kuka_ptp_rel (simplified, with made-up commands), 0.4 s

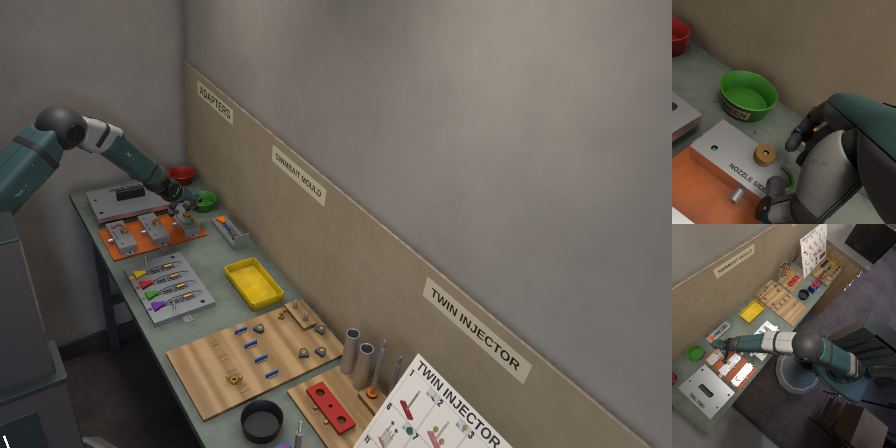R joints 64 52 87 0 26, 389 -597 68, 27 3 -96, 11 -99 0, 19, tips 17 23 106, 17 70 107, 6 44 74. Torso joints 628. Base. Camera -1003 -82 1069, 64 -52 -57, -57 -81 12

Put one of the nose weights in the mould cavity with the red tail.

PTP_REL {A1 -0.06, A2 0.07, A3 -0.10, A4 0.05, A5 0.02}
GRIP(19.2)
SET_base({forward -119.4, left -0.2, turn_left 0.15})
